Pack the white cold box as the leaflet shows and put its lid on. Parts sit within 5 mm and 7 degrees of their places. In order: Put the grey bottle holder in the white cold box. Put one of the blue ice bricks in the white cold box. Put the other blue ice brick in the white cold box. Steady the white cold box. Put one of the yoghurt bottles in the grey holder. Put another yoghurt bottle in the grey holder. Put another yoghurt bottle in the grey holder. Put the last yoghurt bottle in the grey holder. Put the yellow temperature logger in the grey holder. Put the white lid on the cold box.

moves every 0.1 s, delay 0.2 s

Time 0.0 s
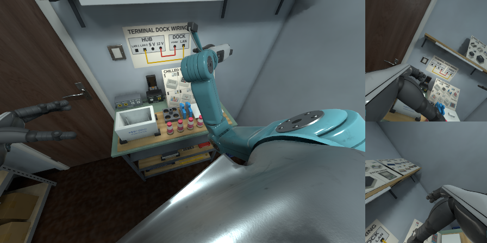C550 R527544379482523596598498518096t515488623i521606624m504606625e539599312 L431554298576530558560503420096t515512623i521394624m504394625e409599206 E463550

hold
R500502500 L500502500e496500497
R500506500e493508496 L500506500e490500493
R500512500e488516494 L500512500e486503490
R499518500e488521494 L499518500e485509490
R499523501e490525494 L499523500e487513490
R500528501e493528491 L500527501e489515489
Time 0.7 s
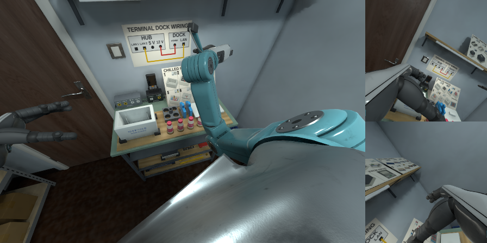C550 R527544379482523596598498519096t515488623i521606624m504606625e537599311 L431554297576530558560503420096t515512623i521394624m504394625e406596203 E463550

R500525500e494526494 L500525501e491516493
R500522500e493524497 L500523500e493517495
R500522500e493523498 L500522500e493517496
R500522500e494523499 L500522500e493517497
R500522500e494523500 L500521500e493517498
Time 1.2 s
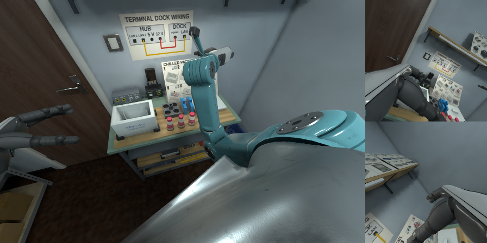C550 R528546377482523596598498519096t515488623i521606624m504606625e534601306 L432556296576530558560502420096t515512623i521394624m504394625e402593196 E463550

R500521500e494523500 L500521500e494518499
R500521500e494522500 L500521500e494518499
R500521500e494522501 L500521500e494518499
R500521500e494523500 L500521500e494518499
R500521500e494522500 L500521500e494518499
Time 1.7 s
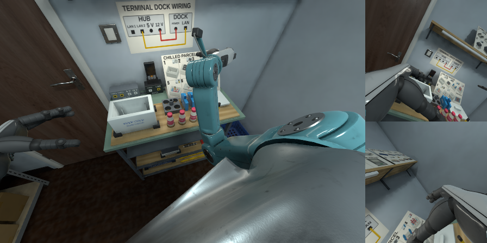C550 R530546375482523596598498519096t515488623i521606624m504606625e533602303 L434556294576530558560503420096t515512623i521394624m504394625e400590193 E463550

R500520500e494522501 L500521500e494517499
R500521500e493522500 L500521500e493517499
R500520500e492522501 L500520500e492517499
R500517500e490520504 L500516499e491515502
R501511500e490515506 L500510499e491511503
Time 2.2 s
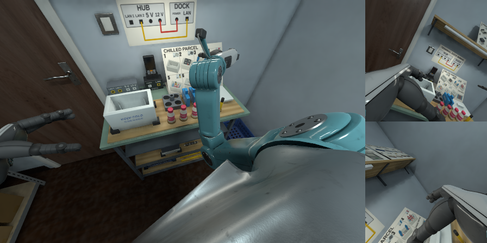C550 R532545372482523596598498519096t515488623i521606624m504606625e532602300 L436556291576530558560502420096t515512623i521394624m504394625e398588190 E463550

Re493507503 L500505500e494503501
R500500499 L501501500
L501500499
hold
hold
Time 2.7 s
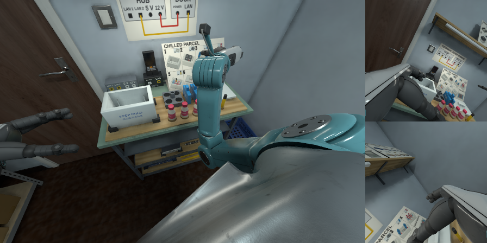C550 R533543371482522596598498518096t515488623i521606624m504606625e529603301 L437553289576530558560503420096t515512623i521394624m504394625e396587189 E463550

hold
B506498493
B518493478
B532487461
B543482447
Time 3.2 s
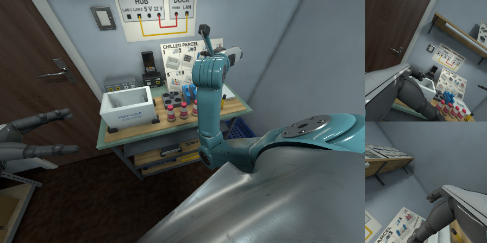C550 R533543371482522596598498518096t515488623i521606624m504606625e529603301 L437553289576530558560503420096t515512623i521394624m504394625e396587188 E463550

B549480439
B550479438
B547480442
B539484452
R501500499 B527489466
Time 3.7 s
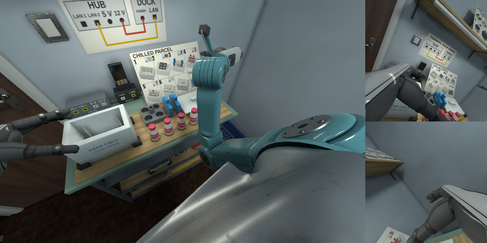C550 R533543371482523596598498519096t515488623i521606624m504606625e528603298 L437553289576530558560502420096t515512623i521394624m504394625e398587183 E463550

B513495483
hold
hold
hold
hold
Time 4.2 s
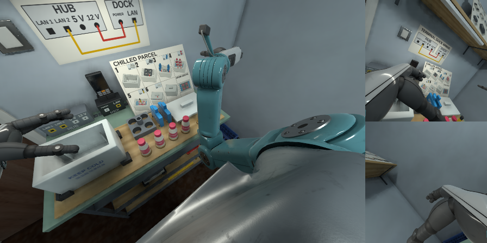C550 R533543371482523596598498519096t515488623i521606624m504606625e529603300 L437553289576530558560503420096t515512623i521394624m504394625e396587189 E463550

hold
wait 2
E512499
E539497
E572494
E597492
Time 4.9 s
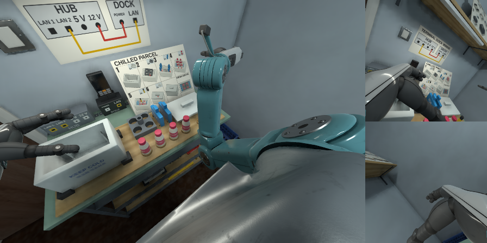C550 R535543370483523596598498517096t515488623i521606624m504606625e530603300 L438553290576530557559502419096t515512623i521394624m504394625e396587190 E463550

E606492
E595493
E565495
hold
hold
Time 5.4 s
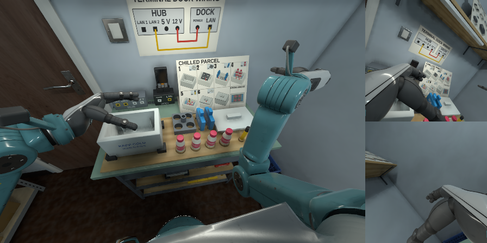C548 R595544339529523593596498471096t515488623i521606624m504606625e558603278 L472554311594530516516503401096t515512623i521394624m504394625e389588241 E490548

hold
hold
hold
hold
L494494501t500499500i500501500m500501500
L486489502500501502500t500494501i500506501m500507500
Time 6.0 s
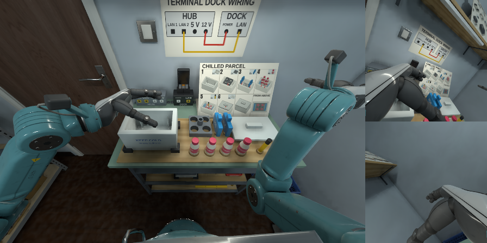C547 R607544327540523589591498460096t515488623i521606624m504606625e564604271 L482554314595530505504503400096t515512623i521394624m504394625e391588254 E497547

L473490505500502505500t500489501i500511501m500512500
L461493507500502507500t500485501i500514501m500512500
L454497508500503508500t500487500i500512500m500512500
L452500509500503509500t500488500i500511500m500512500e478476479
L451502509500503509500t500488500i500511500m500512500e484482481
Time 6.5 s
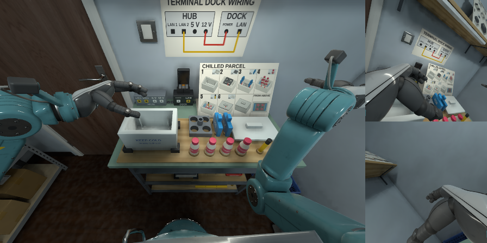C547 R607544327540523589592498460096t515488623i521606624m504606625e564604271 L468551316593538502501503400076t515499625i521408626m504406625e382579252 E497547

L452505508500504509500t500494500i500510500m500511500
L452506508500504509500t500496500i500505500m500505500
L452507509500503509500t500497500i500503500m500503500
L452509509500503510500t500501500
L453511508500503510500t500493499i500506499m500504499
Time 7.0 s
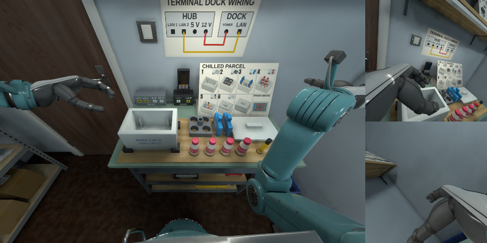C547 R607544327540523589592498460096t515488623i521606624m504606625e564604271 L442553321585552497495502400050t515487624i521422626m504421625e373569242 E497547

L453512508500503510500t500499500i500500499m500501500
L454513508500503509500t500494500i500503500m500502500
L459514508500503508500t500501500i500497500m500499500
L465516507500503508500m500499500
L474515505500502506500i500498500
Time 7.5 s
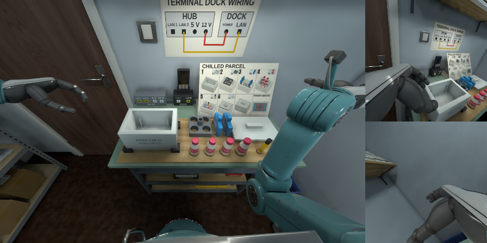C547 R607544327540523589592498460096t515488623i521606624m504606625e564604271 L416560325575566492489501401042t515482624i521425625m504424625e371564241 E497547

L483513503
L492509501
L498504500500500501500
hold
hold
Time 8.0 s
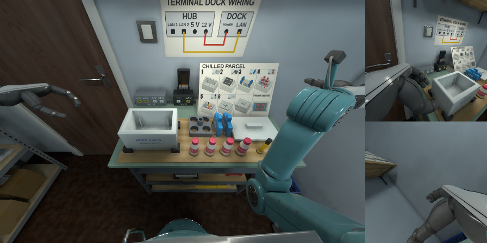C547 R607544327540523589591498460096t515488623i521606624m504606625e564604271 L405567326570570491486501401046t515484624i521423625m504423625e371564242 E497547

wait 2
R500498500500501499500
R500495501500502497500
R501491501500503495500e508498503
R501488501500504493500e513498503
R500485501500505490500e515497504
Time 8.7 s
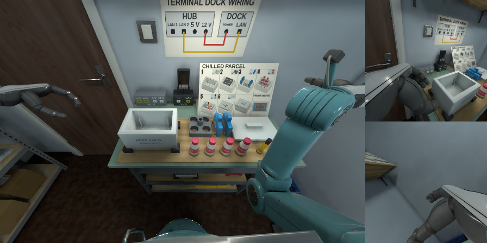C547 R607543327541522588591496458096t515488623i521606624m504606625e564603271 L406567326570571491486500401046t515484624i521423625m504423625e371564242 E497547

R499481501501506488500e517496504
R497477501501507485500e520494505
R495474500501509483500e523492505
R493471499502510480500e526490505
R490468499503511477500e529488504
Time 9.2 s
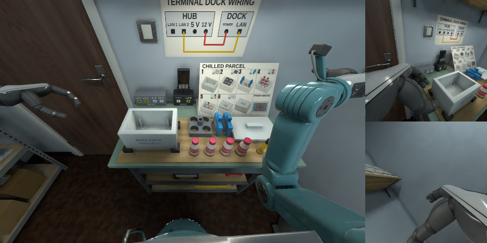C547 R607533327554512584584479449096t515488623i521606624m504606625e572601274 L406566326570571491486500401046t515484624i521423625m504423625e371564242 E497547

R486468498503512474500e531486504
R481468496504513472500e533484503
R475469496505514469500e535481502
R469472496506515465500e537477500
R463478496506515462500e538475497
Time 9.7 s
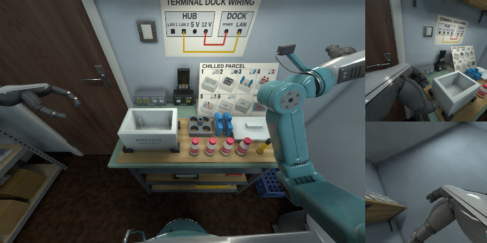C547 R601515325569480569554451432096t515488623i521606624m504606625e588594276 L406566326570571491486500401046t515484624i521423625m504423625e371564242 E497547

R456485498506514458500e539472495
R446493501505512452500e538469493
R434503507503507448500e534467494
R424515513499501446500e527466497
R418529520493497445500e522468499
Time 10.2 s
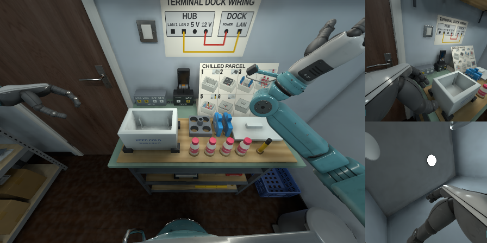C547 R578503323548426547491443419096t515488623i521606624m504606625e607580275 L406567326570571491486500401046t515484624i521423625m504423625e371564242 E497547

R422538525485493448500e516471501
R433537528478490456500
R444528527472487467500
R450521524467486475500
R454518519463486480500
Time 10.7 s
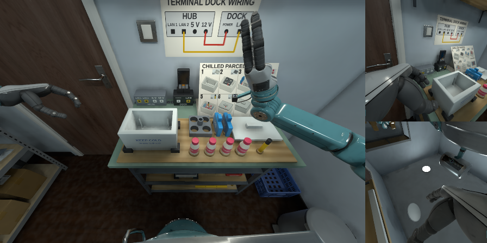C547 R535518334469426560450459424096t515488623i521606624m504606625e617565276 L406567326570571491486500401046t515484624i521423625m504423625e371564242 E497547

R458519513462488482500e494487513
R461521508461490483500e493488513
R466523504460493484500e492486513
R471525500460496485500e493483513
R477526496461499486500e492483513
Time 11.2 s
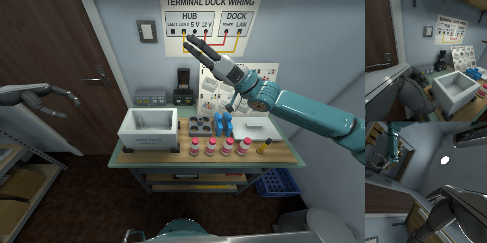C547 R510532345436492576445435447096t515488623i521606624m504606625e614558283 L406566326570571491486500401046t515484624i521423625m504423625e371564242 E497547

R483527493462502486500
R491526492464506486500e492481511
R496526489466509485500e493480510
R502524488469512486500e493480509
R507522488472514486500e493481508
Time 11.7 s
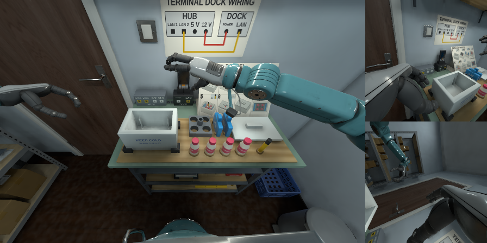C547 R500549343444558558427432498096t515488623i521606624m504606625e610550289 L406567326570571491486500401046t515484624i521423625m504423625e371564242 E497547

R512520488474517487500e493482507
R516517488477519487500e493482506
R519514489480521487500e492481506
R522511489483522487500
R524508490487522488500
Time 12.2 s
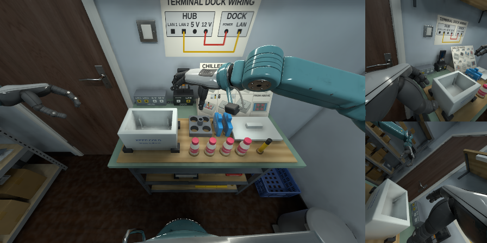C547 R506562335476592530421463548096t515488623i521606624m504606625e607540293 L406566326570571491486500401046t515484624i521423625m504423625e371564242 E497547

R525505490490522489500
R525502491492522489500
R524500492494522490500
R523498492496520491500
R523496493498519491500e496485501
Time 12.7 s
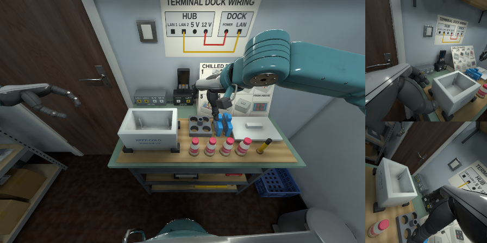C547 R520566329504599511444493583096t515488623i521606624m504606625e603532295 L406567326570571491486500401046t515484624i521423625m504423625e371564242 E497547

R521495494500517492500e494486501
R519494494501515493500e494489501
R517495495501513494500e496490500
R514495496501512495500
R512494496501510496500
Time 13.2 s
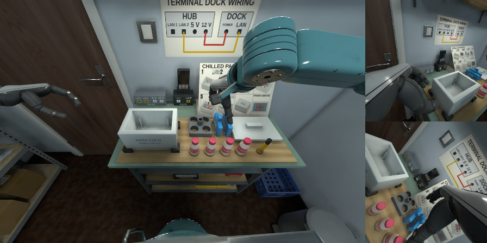C547 R532564325521598504475501597096t515488623i521606624m504606625e601525295 L406566326570571491486500401046t515484624i521423625m504423625e371564242 E497547

R509496497501507496500
R507497498501505497500
R504498499501503498500
hold
hold
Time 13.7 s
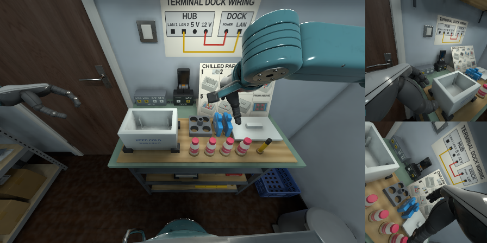C547 R539562323529596502491500600096t515488623i521606624m504606625e600522295 L406567326570571491486500401046t515484624i521423625m504423625e371564242 E497547

R497499506t500501501i500499501m500498500e497494500
R494500512t500507501i500493501m500493500e495489500
R490510520t500512501i500488501m500488500e490488502
R487524526t500515501i500486501m500488500e488499507
R486532529t500513500i500488500m500488500e485511512
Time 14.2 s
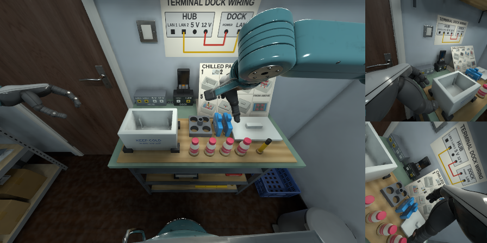C547 R538561326530596502492500600096t515490624i521603625m504604625e599520295 L406567327570571491486500401046t515484624i521423625m504423625e371564242 E497547

R486537529500500501500t500512500i500489500m500488500e484519513
R486539529t500512500i500490500m500488500e482521513
R486541529t500506500i500496500m500489500e483524512
R486541528t500504500i500495500m500495500e483528511
R487540526t500503500i500496500m500497500
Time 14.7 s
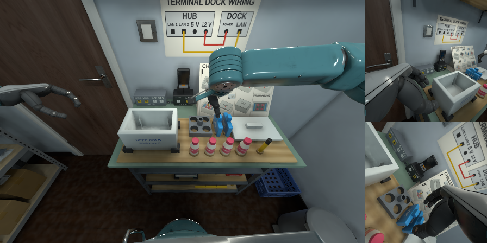C547 R531578340529596501493501600058t515511624i521583626m504584625e590524301 L406566326570571491486500401046t515484624i521423625m504423625e371564242 E497547

R488538523t500509499i500493499m500498499
R490534521t500501500i500498500m500499500
R492527515t500506499i500495499m500497499 L500500500
R495520510t500497500i500502500m500500501
R497511505
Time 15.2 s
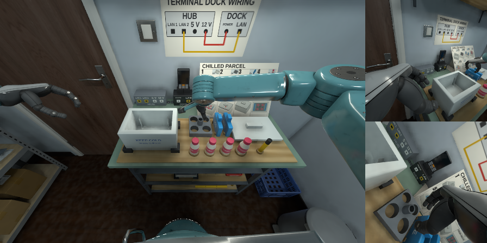C547 R524598354529596501493501600043t515519624i521576625m504577625e580537305 L406566326570571491486500401046t515484624i521423625m504423625e371564242 E497547

R499505502
hold
hold
hold
R500510500
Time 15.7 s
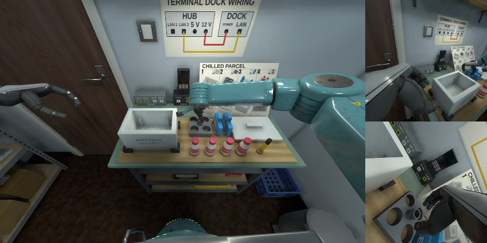C547 R523604357529596502492500600046t515516624i521577625m504577626e578541306 L406566326570571491486500401046t515484624i521423625m504423625e371564242 E497547

R500519500
R500521500
R499517500e497506500
R500510500
R500503500
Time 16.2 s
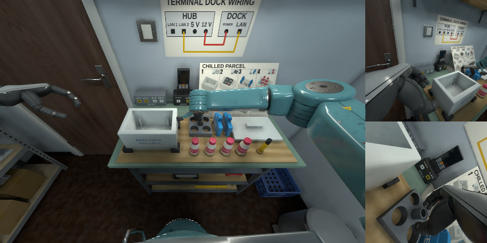C547 R523611357529596502492500600046t515516624i521577625m504577626e577545306 L406567326570571491486500401046t515484624i521423625m504423625e371564242 E497547

hold
hold
Rt500503500i500498500m500496499
Rt500508500i500492500m500491499
Rt500512500i500489500m500487499
Rt500511500i500489500m500488500
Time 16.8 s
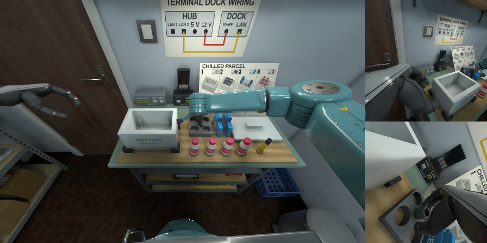C547 R522613357529596502492500600045t515517624i521577625m504577626e577545306 L406567327570571491486500401046t515484624i521423625m504423625e371564242 E497547

Rt500506500i500496500m500501500
Rt500503499i500498499m500500499
Rt501511497i500494498m500497498
Rt501514495i500490497m500494498
R500499500t501510497i500492498m500496499
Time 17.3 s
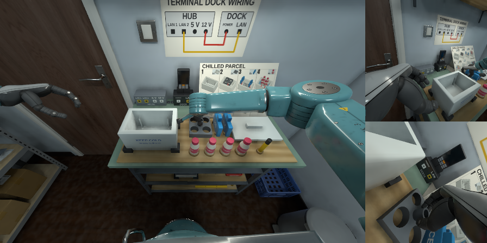C547 R522612357529596502492500600025t515527624i521567625m504567625e577545306 L406567327570571491486500401046t515484624i521423625m504423625e371564242 E497547

R500491500t501511497i499491498m500495499
R500481500500499500500
R499470499501495499500
R497462499501490499500
R495458498501486499500e511475497
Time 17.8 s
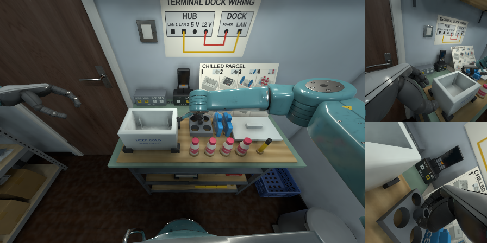C547 R522609357529596502492500600022t516528623i521566625m504566625e578543306 L406567326570571491486500401046t515484624i521423625m504423625e371564242 E497547

R493458497501483499500e511474496
R490460495501482498500
R488461495501482498500
R485462495501482499500
R483463494501482499500
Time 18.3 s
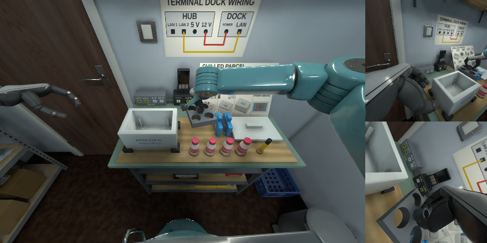C547 R519587356529595512466498594022t516528623i521565625m504565625e583531304 L406567327570571491486500401046t515484624i521423625m504423625e371564242 E497547

R480464492501482499500
R478466491501482499500e495482498
R475469491501482499500e493483499
R473471491501482499500e490485499
R471473490501482499500
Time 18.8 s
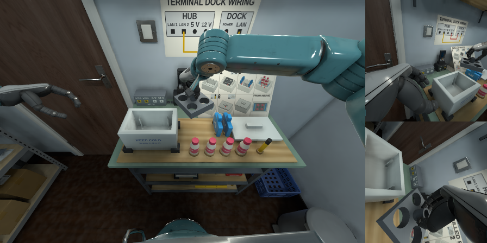C547 R509567352525594524437497577022t516528623i521565625m504565625e583522303 L406567326570571491486500401046t515484624i521423625m504423625e371564242 E497547

R469476489501482499500
R466481489501482499500
R464486488501482499500
R462493487501482499500
R462499487501482499500
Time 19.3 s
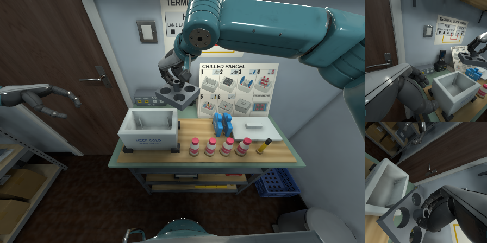C547 R493554347518593533414498552022t516528623i521565625m504565625e576517303 L406567327570571491486500401046t515484624i521423625m504423625e371564242 E497547

R464509488501482499500
R467517489501482499500e480509505
R472525491501482499500t500511497
R478531493502482499500t500512497m501495498
R486534495501484499500t500511497
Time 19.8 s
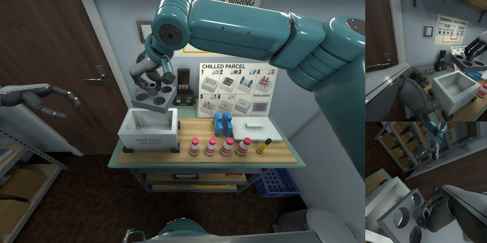C547 R473556340508592539402500520022t516528623i521565625m504565625e563519306 L406567327570571491486500401046t515484624i521423625m504423625e371564242 E497547

R492532496501486499500
R496527498501491500500
R498522499500495500500
R500514500500498500500
R500507500
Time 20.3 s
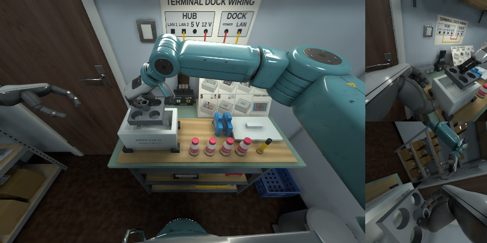C547 R465572338499591542400502493022t515528624i521565625m505565625e560530308 L406566326570571491486500401046t515484624i521423625m504423625e371564242 E497547

hold
hold
R500500500
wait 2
R500503502500501501500
R500506503500502502500
R500509502500503502500
